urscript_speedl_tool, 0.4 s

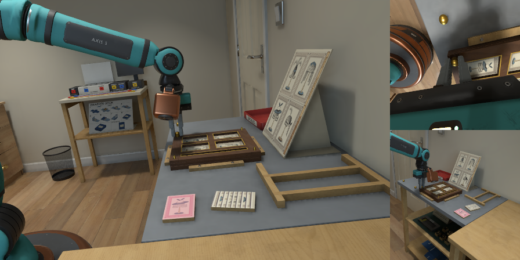R -85 249 837, 0 100 0, 100 0 2, 15. Camera 293, -3 28 96, 99 11 0

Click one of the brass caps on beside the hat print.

speedl(in_tool([-0.001, 0.001, 0.019, 0.00, 0.00, 0.00]), a=5)
rq_move(238)
